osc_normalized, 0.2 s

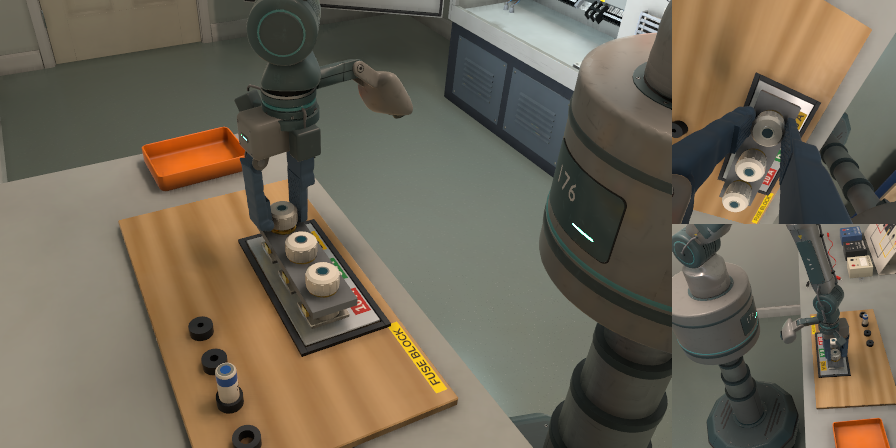R 491 -115 77, -1 0 -100, -93 -37 1, 37. Camera 569 567 566, -15 -79 -60, -98 19 0

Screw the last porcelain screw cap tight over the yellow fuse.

[-0.002, 0.045, -0.001, -0.006, -0.006, -0.633, 0.41]
